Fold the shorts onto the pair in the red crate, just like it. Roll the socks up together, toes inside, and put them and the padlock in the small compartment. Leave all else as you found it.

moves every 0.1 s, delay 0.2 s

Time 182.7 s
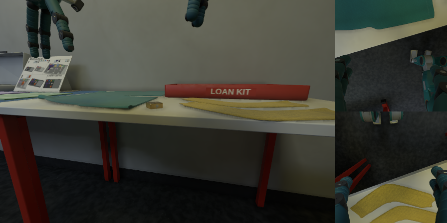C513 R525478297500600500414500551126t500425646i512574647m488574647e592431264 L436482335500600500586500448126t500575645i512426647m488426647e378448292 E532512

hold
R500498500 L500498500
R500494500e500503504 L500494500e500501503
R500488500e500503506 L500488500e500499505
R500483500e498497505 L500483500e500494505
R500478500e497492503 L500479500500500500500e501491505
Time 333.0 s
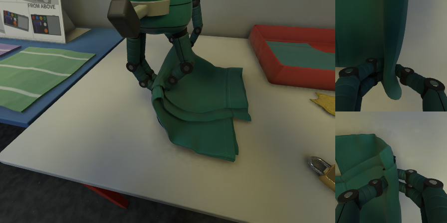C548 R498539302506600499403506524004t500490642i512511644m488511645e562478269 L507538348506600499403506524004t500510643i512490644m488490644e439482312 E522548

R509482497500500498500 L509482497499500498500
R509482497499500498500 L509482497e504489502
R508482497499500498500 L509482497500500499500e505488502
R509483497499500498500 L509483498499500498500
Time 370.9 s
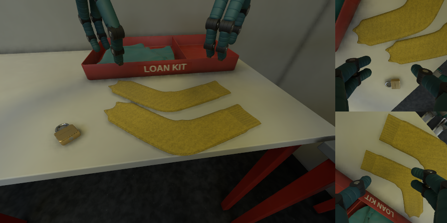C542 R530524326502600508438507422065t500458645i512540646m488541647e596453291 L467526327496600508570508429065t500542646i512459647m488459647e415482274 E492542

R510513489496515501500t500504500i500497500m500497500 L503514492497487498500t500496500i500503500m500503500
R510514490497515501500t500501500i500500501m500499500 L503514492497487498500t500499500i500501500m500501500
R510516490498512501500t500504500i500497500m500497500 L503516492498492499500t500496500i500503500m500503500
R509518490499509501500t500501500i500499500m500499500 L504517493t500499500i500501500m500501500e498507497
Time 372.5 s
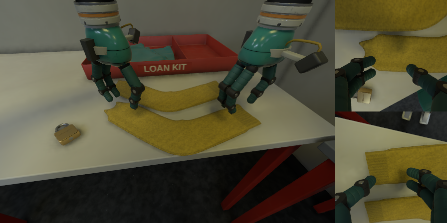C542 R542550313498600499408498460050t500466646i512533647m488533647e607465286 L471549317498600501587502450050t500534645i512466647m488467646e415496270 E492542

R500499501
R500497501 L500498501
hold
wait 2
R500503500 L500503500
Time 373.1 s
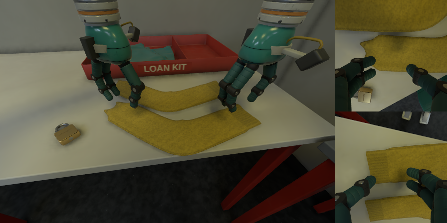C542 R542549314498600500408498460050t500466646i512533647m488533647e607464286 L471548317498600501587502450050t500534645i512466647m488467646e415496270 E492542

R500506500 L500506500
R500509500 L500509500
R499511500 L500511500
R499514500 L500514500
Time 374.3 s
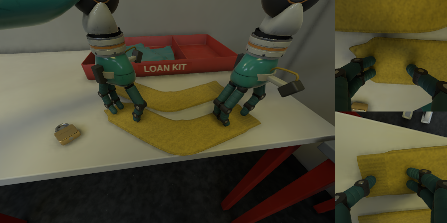C542 R542561314498600499408498460050t500466646i512533647m488533647e606471287 L471560317498600501587502450050t500534645i512467647m488467646e417501268 E492542

Li500501500
R500501500
R500503500 L500502500
R500504500 L500504500
R500504500 L500504500
Lm500500501
R500504500500500500500
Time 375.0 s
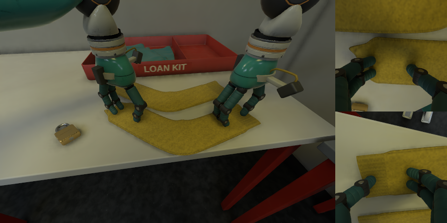C542 R542561314498600500408498460050t500466645i512533647m488533647e605471288 L471560317498600501587502450050t500534645i512467646m488467646e417501268 E492542

hold
hold
R500504500t500507499i500495499m500495499 L501504500500500500500t500493499i500505500m500505500
R499504500t500515497i500489498m500489498 L502504499t500485497i500511498m500511498
R498504500t500524493i500481496m500481496 L503504499500500500500t500476493i500519496m500519496
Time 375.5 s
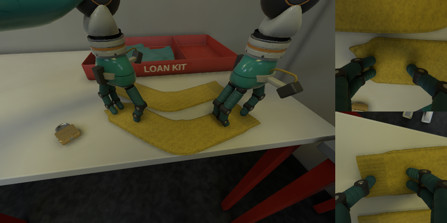C542 R542561314499600500408499460050t500466645i512533646m488533647e605471288 L471560317498600501587503450050t500534645i512467646m488467646e417501268 E492542

R498503499t500528490i500477494m500478494 L502503499t500474490i500521494m500522494
Rt500518494i500483496m500483496 L502502498t500483495i500515497m500515497
R500501499t500507499i500491499m500491499 Lt500494499i500507499m500507499
R498500499500500501500t500496504i500501502m500501502 L501500499t500504503i500498502m500498502
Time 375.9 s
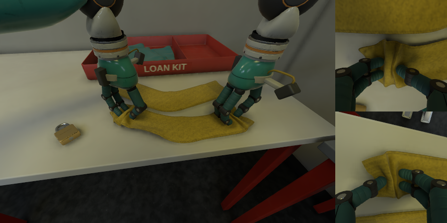C542 R541562313498600500408498460011t500489639i512516643m488516643e605472288 L472561317497600502586504450011t500513640i512484643m488484643e417502268 E492542

Rt500487506i500509503m500508503 L502500499t500511505i500492503m500492503
R498501500t500482507i500513504m500513504 L502500499500500501500t500515506i500489504m500489504
R498501499t500487505m500510504 L502501499t500512505i500491504m500491504
R498502499t500490504i500508503m500508503 L502502498t500509504i500494503m500493503
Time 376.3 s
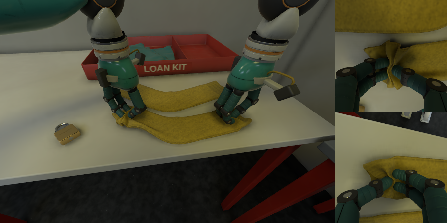C542 R540562313498600500408498460004t500491640i512511643m488512643e605472288 L473561316497600502587503450007t500511641i512487643m488487643e418502268 E492542

R498503499499500500500t500494503m500504502 L502503498500500500500t500505502m500497501
Rt500502500i500498500m500498500 Lt500497499i500504499m500504499
R499504499t500510497i500492498m500492498 L502504499t500489496i500510497m500510497
R498504499t500518492i500485495m500485495 L502504498t500481492i500517494m500516494
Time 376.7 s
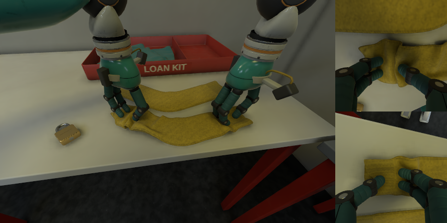C542 R539561313497600500408497460022t500481644i512520646m488519646e604472288 L474560316497600503587504450024t500520645i512479647m488479647e418502268 E492542

R498503499t500524488i500480492m500480492 L502503498500500501500t500475487i500521491m500521491
R498502499500500501500t500518491i500484494m500484494 L502501499t500481490i500517493m500517493
R498500499t500511495i500489496 L502500499t500484492m500514495
R498500499t500510496i500490497m500491497 L502500499
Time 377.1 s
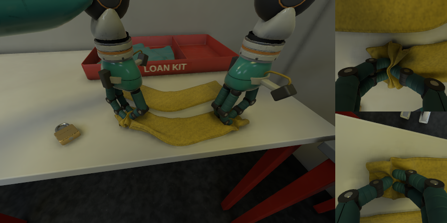C542 R538562312497600499408497460000t500496638i512508642m488507642e604472288 L474561315496600502587505450000t500507640i512491643m488491642e419502268 E492542

R497501499t500512494i500488495m500489495 L502501498t500482490i500516493m500516493
Rt500513494i500487495m500488495 L502501499t500480488i500518492m500518492
R498501499t500516491i500484493m500485493 L502501499
Rt500519489i500482492m500483492 Lt500479487i500519491m500519491
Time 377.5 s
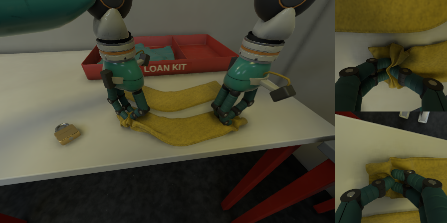C542 R537562312497600499408497460000t500497640i512508643m488506643e604473288 L475561315496600503587505450000t500506640i512491643m488491643e419502268 E492542

Rt500520488i500480491m500482491
Rt500520487i500480490 L500501500501500501500t500478487
Rt500521487m500482490
Ri500480490m500481490
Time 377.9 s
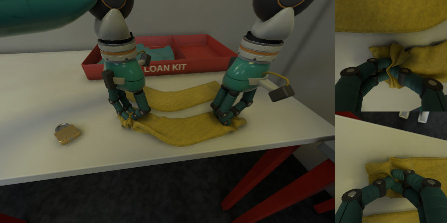C542 R537562312496600499408496460000t500497640i512508644m488505644e603473289 L476561315496600503586505450000t500506641i512492644m488492644e419502268 E492542

Li500520490
R500502500499500500500i500479489 Lm500520490
Rt500521486
hold
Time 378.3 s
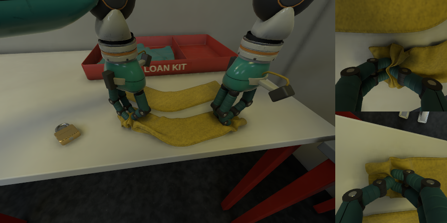C542 R537561312496600499408496460000t500497641i512507644m488505644e603473289 L476561315495600504586506450000t500506641i512492644m488492644e420502268 E492542

Lt500478486
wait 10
R500499500 L499498500499500499500
R500495500e499493501 L499495500
R500490501501500499500 L499490502499499498500
R500487502501500498500m500481489 L499487503499500498500
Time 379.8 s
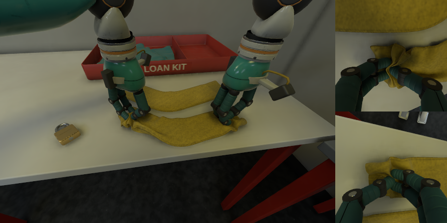C542 R537561312496600498408496460000t500497641i512507644m488505644e603472289 L476560315496600503586505450000t500506641i512492644m488492644e419502268 E492542

R499488502501500497500 L498487503498500498500
R499488504t500521486 L498488504498500497500e497491503
R499489505500500499500 L497490506
R499491507 L497492507
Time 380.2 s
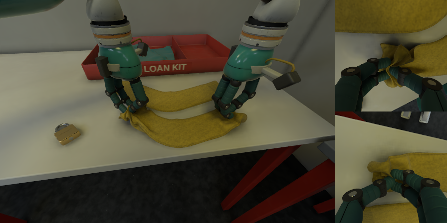C542 R537556313499600500408499460000t500498641i512507644m488505644e603469289 L475555316499600501587502450000t500506641i512492644m488492644e418500269 E492542

R497493509 L498493509
R497493512 L497493511
R497494514 L496494514
R496495515 L496495516
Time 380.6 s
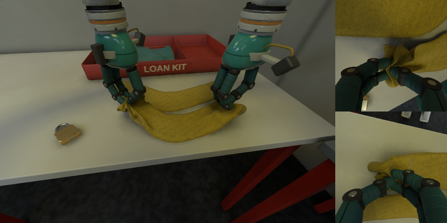C542 R536552316500600500408500460000t500498641i512507644m488505644e601467290 L474551319500600500587500450000t500506641i512492644m488492644e418497270 E492542

R496497516 L496497516
R496498515 L496499515
R497499512 L497499512
R498499509 L498499509
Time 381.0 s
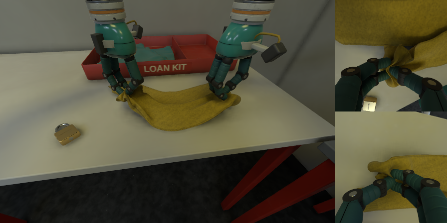C542 R534550323500600500408500460000t500498640i512507644m488505644e598466291 L472549326500600500587500450000t500506641i512492644m488492644e420494272 E492542

R499500505 L499500505
hold
hold
hold
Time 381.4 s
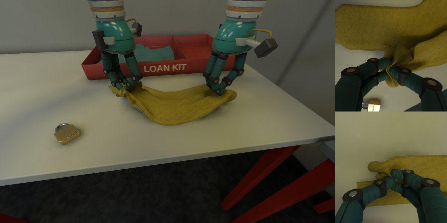C542 R533549326500600500408500460000t500498640i512507644m488505644e596467292 L471548329500600500587500450000t500506641i512492644m488492644e422493273 E492542

hold
hold
L500501500
R500501500
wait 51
R499500503 L499500503
R498500508 L499500508
R496500512 L499500513
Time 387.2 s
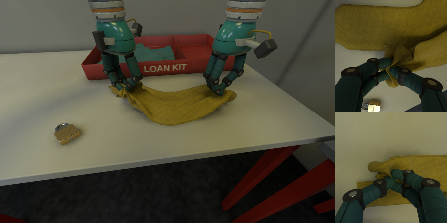C542 R533550326500600500408500460000t500498640i512507644m488505644e596467292 L471549329500600500587500450000t500506641i512492644m488492644e422493273 E492542

R496500515 L499501515
R495500517 L499501516
R495500518 L498501518
R495501517 L498500517
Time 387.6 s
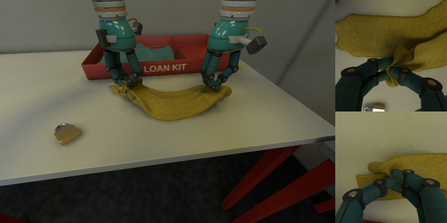C542 R532550332500600500408500460000t500498640i512507644m488505644e593468294 L470549335500600500587500450000t500506641i512492644m488492644e426492275 E492542

R496501515 L498501515501500501500
R496502513 L499502514
R497502512501500500500 L499501513
R498502510 L499502510
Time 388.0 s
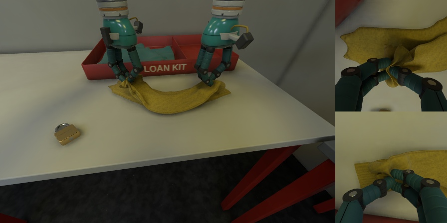C542 R530550339500600500408500460000t500498640i512507644m488505644e588470296 L469549342500600500587500450000t500506641i512492644m488492644e432489277 E492542

R498502508e492499502 L500502507
R498502505 L500502505
R499502503 L499503503
R500507501 L500507501
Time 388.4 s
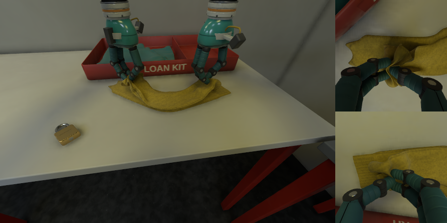C542 R529551343500600500408500460000t500498640i512507644m488505644e584471297 L469550346500600500587500450000t500506641i512492644m488492644e437488278 E492542

R500509500 L500509500
R500511500 L500511500
R500512500 L500512500
R500510500 L500510500
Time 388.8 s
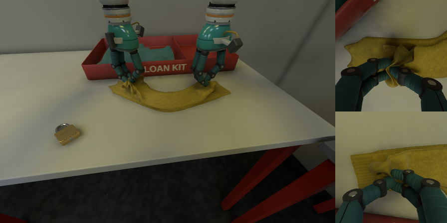C542 R528554343500600501408500460000t500498640i512507644m488505644e583472297 L469553346500600501587501450000t500506641i512492644m488492644e439488278 E492542

R500507501 L500507500
R500504500 L500504500
hold
hold
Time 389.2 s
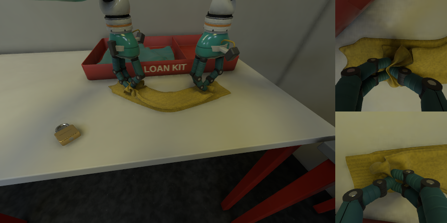C542 R528558344500600501408500460000t500498640i512507644m488505644e582475297 L469557346500600501587501450000t500506641i512492644m488492644e441490278 E492542

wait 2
R500503500 L500503500
R500506500499500501500 L500506500501500501500
R500507500 L501507500501500502500
R500505501 L500505500
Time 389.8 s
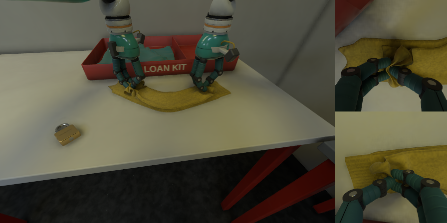C542 R528559344500600501408500460000t500498640i512507644m488505644e582475297 L469558346500600501587501450000t500506641i512492644m488492644e441491277 E492542

R502504501t500513492i500486493m500487493 L499503501t500485492i500513494m500514494
R504503501t500498501i500498499m500500499 L498503502t500500501i500501500m500501500
R504502502t500485505i500509502m500511502 L497502502t500511504i500492502m500492502
R503501502i500508502 Lt500513504i500490502m500490502
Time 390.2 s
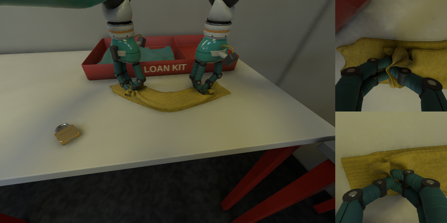C542 R529561344499600500408499460000t500498641i512507644m488505644e581477297 L469560346498600502587503450000t500506641i512492644m488492644e442491277 E492542

R502501501t500481504i500513502m500515502 L497503502t500515504i500488503m500487503
R502501501t500486503m500511502 L497503502t500513503i500489502m500488503
R502502501t500485502i500513502m500513502 L498503501t500514503i500488502m500486503
R503502501t500487501i500512501m500512501 L498503501t500514502i500489501m500486502
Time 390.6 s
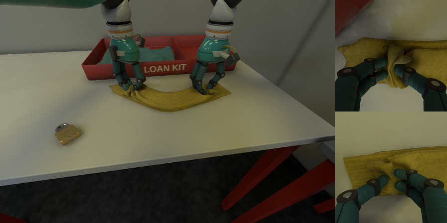C542 R530561344499600500408499460012t500485645i512514646m488514646e582477296 L468560347498600502587503450012t500515644i512485646m488487645e443491278 E492542

R503502501t500488501i500511501m500511501 L497504502t500514501i500490500m500485502
R502502501t500488500i500511500m500511500 L497504502t500515501i500492500m500485502
R502502501 Li500499500m500486502
R502502501t500490500i500509500m500509500 L498503501t500513501m500485502
